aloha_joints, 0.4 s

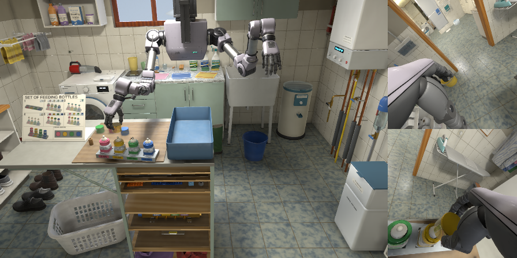R joints 37 6 73 -15 -79 31, 655 -378 199, -1 0 -100, 82 -57 -1, 43, tips 14 18 124, 23 76 125, 5 76 125, -12 43 56, -28 40 51. L joints 57 26 95 27 -114 3, 593 425 471, 0 0 -100, -100 0 0, 96, tips 15 12 123, 26 -105 124, 5 -106 125, -16 -106 122, -40 -102 103. Torso joints 788. Base. Camera 1954 78 851, -88 -2 -47, -1 100 -3
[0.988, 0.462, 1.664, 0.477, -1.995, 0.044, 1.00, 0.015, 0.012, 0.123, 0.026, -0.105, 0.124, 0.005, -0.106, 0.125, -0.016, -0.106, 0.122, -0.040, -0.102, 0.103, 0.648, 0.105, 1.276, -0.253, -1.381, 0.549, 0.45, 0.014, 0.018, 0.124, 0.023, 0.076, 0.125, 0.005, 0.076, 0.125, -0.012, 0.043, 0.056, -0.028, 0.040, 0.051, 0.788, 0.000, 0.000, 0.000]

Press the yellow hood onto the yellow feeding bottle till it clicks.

[0.988, 0.463, 1.663, 0.479, -1.995, 0.045, 1.00, 0.015, 0.012, 0.123, 0.026, -0.105, 0.124, 0.005, -0.106, 0.125, -0.016, -0.106, 0.122, -0.040, -0.102, 0.103, 0.631, 0.098, 1.145, -0.274, -1.233, 0.594, 0.30, 0.019, 0.052, 0.114, 0.021, 0.057, 0.121, 0.005, 0.058, 0.120, -0.012, 0.043, 0.056, -0.027, 0.040, 0.052, 0.788, 0.000, 0.000, 0.000]
